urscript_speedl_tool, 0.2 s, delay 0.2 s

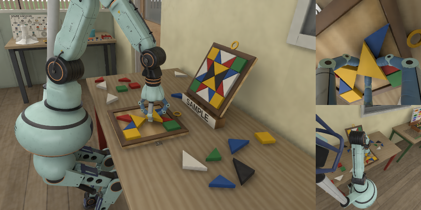R -11 476 791, 0 100 0, 79 0 -61, 42, tips 0 -30 133, 25 13 132, -24 13 132. Base. Camera 1323, 1 47 88, 100 -2 0

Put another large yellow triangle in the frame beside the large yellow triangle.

speedl(in_tool([0.000, 0.000, 0.000, 0.00, 0.00, 0.00]), a=5)
rq_move(167)
set_thumb([0.000, -0.006, 0.003])
set_index([0.000, 0.000, 0.000])
set_middle([0.000, 0.000, 0.000])
set_base([0.000, 0.000, 0.00])
